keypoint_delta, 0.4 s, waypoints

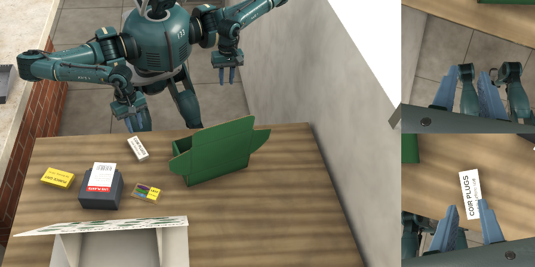R -212 919 781, 11 98 -14, -82 0 -57, 26. L 115 874 978, 3 99 -16, -98 0 -17, 26. Base. Camera 1061, 2 77 63, 100 -2 0

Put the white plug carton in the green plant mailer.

R501501498501500501501500501 L500501500501500498501500498 B480513475
